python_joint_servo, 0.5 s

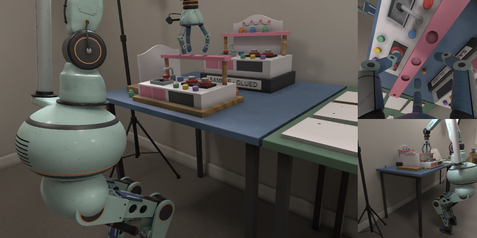R joints 14 0 110 4 59 -15, 376 -90 963, 0 0 -100, 100 -2 0, 79, tips 0 -47 147, 41 24 147, -41 24 147. Torso joints 155. Base. Camera -454 -860 1060, 65 69 -32, 71 -70 -7
arm.servo_j([0.245, -0.002, 1.928, 0.062, 1.023, -0.257])
arm.gripper.move(0.079)
arm.move_thumb(0.000, -0.047, 0.147)
arm.move_index(0.041, 0.024, 0.147)
arm.move_middle(-0.041, 0.024, 0.147)
torso.move(0.155)
base.move(0.000, 0.000, 0.000)

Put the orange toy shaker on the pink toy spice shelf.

arm.servo_j([0.292, 0.058, 1.816, 0.070, 1.077, -0.243])
arm.gripper.move(0.050)
arm.move_thumb(0.000, -0.031, 0.146)
arm.move_index(0.027, 0.016, 0.147)
arm.move_middle(-0.027, 0.016, 0.147)
